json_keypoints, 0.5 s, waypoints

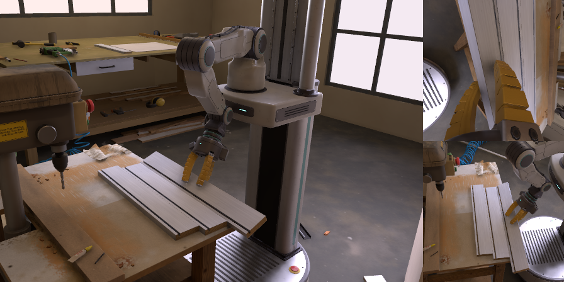R 374 103 30, 59 19 -78, 79 6 61, 44. Camera 1085 956 599, -63 -69 -36, -75 66 3
{"arm": {"points": [303.3, 80.3, 124.0, 348.7, 101.3, 10.3, 399.3, 105.4, 49.3]}}

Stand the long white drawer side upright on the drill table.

{"arm": {"points": [307.7, 85.0, 144.8, 368.0, 108.0, 43.1, 384.4, 107.5, 54.7]}}
